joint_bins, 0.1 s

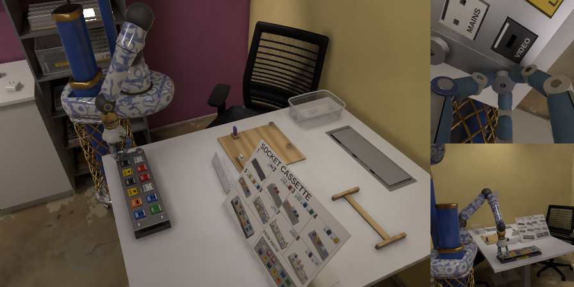R joints 52 44 -44 131 65 32 7, 51 -340 65, 0 0 -100, -91 -41 0, 19, tips 0 -17 146, 18 6 146, -12 11 145. Torso joints 526. Base. Camera 514 -1331 962, -5 77 -64, 100 5 -2

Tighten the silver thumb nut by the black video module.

126 129 126 128 129 130 133 26 128 128 128 127 129 127 128 128 128 128 128 128 128
